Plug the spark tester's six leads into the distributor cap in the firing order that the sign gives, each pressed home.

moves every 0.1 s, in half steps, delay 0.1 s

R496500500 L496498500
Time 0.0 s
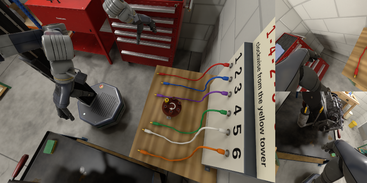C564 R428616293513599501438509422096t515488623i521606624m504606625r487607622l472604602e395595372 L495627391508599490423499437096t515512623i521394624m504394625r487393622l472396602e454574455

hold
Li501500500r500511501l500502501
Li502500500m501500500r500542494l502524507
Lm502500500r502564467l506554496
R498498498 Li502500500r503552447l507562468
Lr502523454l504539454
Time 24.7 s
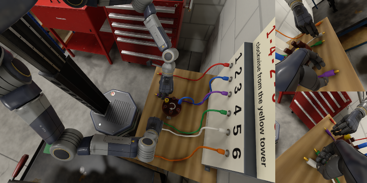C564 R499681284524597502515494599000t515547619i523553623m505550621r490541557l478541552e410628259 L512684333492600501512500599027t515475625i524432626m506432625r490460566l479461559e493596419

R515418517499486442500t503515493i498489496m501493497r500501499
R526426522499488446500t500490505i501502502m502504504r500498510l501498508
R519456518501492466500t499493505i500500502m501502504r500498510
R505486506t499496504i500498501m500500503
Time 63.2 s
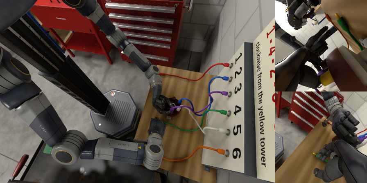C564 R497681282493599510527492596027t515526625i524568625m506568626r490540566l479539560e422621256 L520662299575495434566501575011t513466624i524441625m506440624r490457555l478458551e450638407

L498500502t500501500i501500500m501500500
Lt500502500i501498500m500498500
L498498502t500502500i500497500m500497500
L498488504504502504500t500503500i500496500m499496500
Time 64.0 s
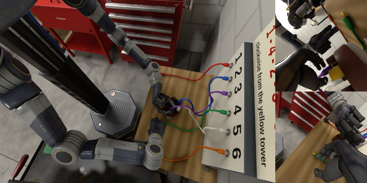C564 R497681282493599510527492596027t515526625i524568625m506568626r490540566l479539560e422621256 L520657300574504433567500574025t514474624i525434625m506434625r490458559l479460554e452637412

Lt501499500r500501503
Lr500500502l500500502
Lr500500502
hold
L502500502r500500502l500500502
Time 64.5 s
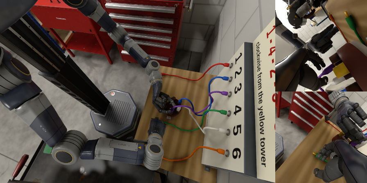C564 R497681282493599510527492596027t515526625i524568625m506568626r490540566l479539560e422621256 L520657300574505433567500574024t515473624i524434625m506434625r490459564l478460557e452637412

L504500500t500495500i500504500m500503501l501501502
Li500505500m500504501
Lt500495500i500505500m500504500
Lt500495500i500505500m500506500
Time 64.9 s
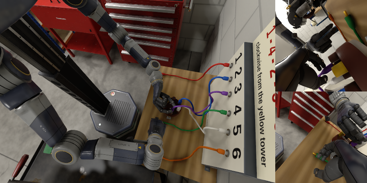C564 R497681282493599510527492596027t515526625i524568625m506568626r490540566l479539560e422621256 L521657300574505433567500574016t515468625i524438625m506438626r490459566l479461559e453637412

Lt500495500i500505500m500506500
Lt500497500i500501500m500505500
L500498502t500500499m500506500
Lm500506499
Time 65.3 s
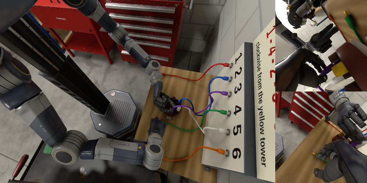C564 R497681282493599510527492596027t515526625i524568625m506568626r490540566l479539560e422621256 L521657300574505433567500574010t515467625i524439626m506444626r490459566l479461559e453637412

Lm500506500
Lm500506500
Lt501492498i499505499m500504498
Lt502477492i498512496m499510493r500500498l500499498
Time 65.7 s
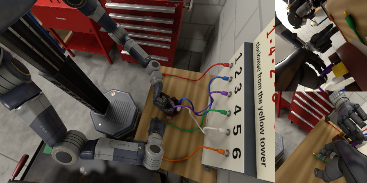C564 R497681282493599510527492596027t515526625i524568625m506568626r490540566l479539560e422621256 L521657300574505433567500574010t515468624i524440626m507448627r490459566l479461559e453637412

Lt505463482i497519492m498517488r500500497l500500497
Lt505464483l501500497
L498500502i496518492r500500497l501500497
L496504504t506461479i494520491m498520487r500500497
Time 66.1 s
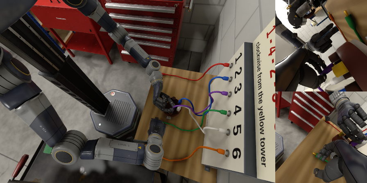C564 R497681282493599510527492596027t515526625i524568625m506568626r490540566l479539560e422621256 L521657300574505433567500574005t514465624i525442625m506447625r490459563l479461556e453637412

L492508505498500502500t507457475i494523489m498523485l500500498
L492512503496500504500t509454471i497526487m498525483r500500497l500500498
L492518501496500506500l500500498
L494526501496500506500i497526487r500499497l500499498
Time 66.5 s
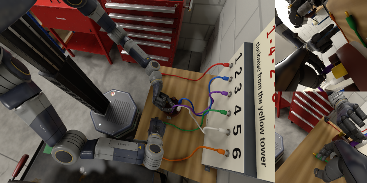C564 R497681282493599510527492596027t515526625i524568625m506568626r490540566l479539560e422621256 L520657300574504433567503574004t514464623i522442625m506447625r490460560l479461554e452637411

L496532502497500508500t509454470m497526483
L498536502497500508500l500499499
L498534504497498508500i496526487r499499498l500499499
L498536504
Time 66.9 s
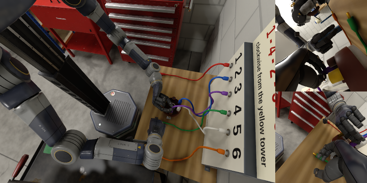C564 R497681282493599510527492596027t515526625i524568625m506568626r490540566l479539560e422621256 L520658300574502433567509574004t514464623i522443625m506447626r491459557l479460552e451638409

L498534502
L498524502510500501500
L500514502514500497500
L500506502514498495500
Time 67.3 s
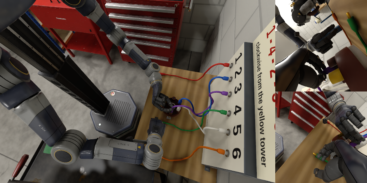C564 R497681282493599510527492596027t515526625i524568625m506568626r490540566l479539560e422621256 L520658300574503433567507574004t514464623i523443625m507448626r490458556l478459551e451638409

L500498504512498495500
L500498504
hold
hold
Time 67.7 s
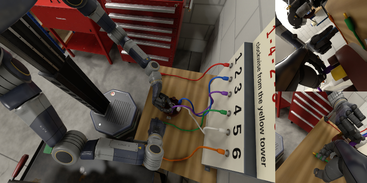C564 R497681281493599511527492596027t515526625i524568625m506568626r490540566l479539560e422621256 L520658300574505433567500575004t514464623i523443625m507448626r490458556l478459551e452637411

Lt507457474i496523488m497523485r500499500l500499500
Lt504476489i498510495m499508493r500500503l500500503
Lt501500499i500495499m500491498r500502508l501502507
Lt501510501i501490500m500485500l500501505
Lt500513501i501490500m499485500r500501503l500501503
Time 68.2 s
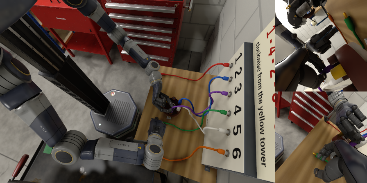C564 R497681282493599510527492596027t515526625i524568625m506568626r490540566l479539560e422621256 L521658300575505434566500575011t515465623i523437625m507440624r490460563l479460557e452637412

Lt500513502m499490501r500500502l500500502
Lt500505500i500498500m499497500r500500502
Lt500500501m500501500
Lt500498500r500500502l501500501
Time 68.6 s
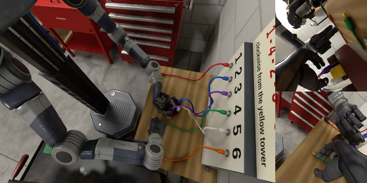C564 R497681282493599510527492596027t515526625i524568625m506568626r490540566l479539560e422621256 L520658300575505434566500575030t515476624i524431625m506431625r490460565l478461558e452637412

hold
R501498506 L493496507502502502500l501500501
R505498510502500500500 L484494519505504508500
R512500523502500498500 L480490540512504521500
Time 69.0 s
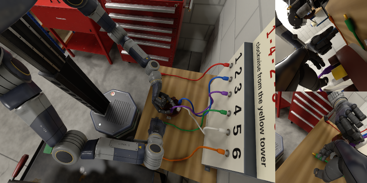C564 R497681282493599511527491596027t515526625i524568625m506568626r490540566l479539560e422621256 L519658301574507433567500574028t515474624i524432625m507432625r490460566l479461559e452637412

R521500536504500498500 L478492566521508536500
R525508542504500498500 L480500589528508545500e563430604
R525522540504500498500 L486512599532504547500e572410602
R518532530504500498500 L493518602534500547500
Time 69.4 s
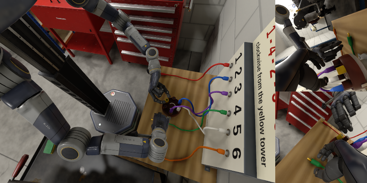C564 R502683290494599514526488596027t515526625i524568625m506568626r490540566l479539560e426621259 L514659316565538434570507572028t515474624i524432625m507432625r490460566l479461559e458629429

R507536513 L499520600534496547500
R500532502502500498500 L504522597536492545500
R496520500 L506524593536490545500
R496510496 L508528591534486545500
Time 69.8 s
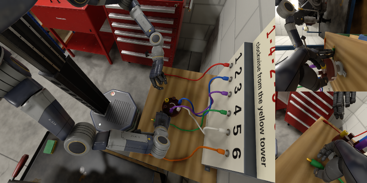C564 R504690293494599516526486596027t515526625i524568625m506568626r490540566l479539560e431621263 L514665339548573451563510577028t515474624i524432625m507432625r490460566l479461559e471608445

R497504492496498500500 L512532591534482543500
R497500488492494501500 L514536590533478541500
R495500484488490503500 L515540586531476541500
R495500484486488503500 L514542573530474543500
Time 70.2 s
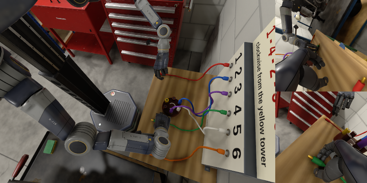C564 R504691290493599512523490597027t515526625i524568625m506568626r490540566l479539560e432620263 L516674360525594477548509588028t515474624i524432625m507432625r490460566l479461559e478593448

R495500486486488503500 L515542557528472543500
R497500490490490503500 L511536537525472536500
R498500498494494501500 L506526519520476530500
R498500504 L501516506512484519500
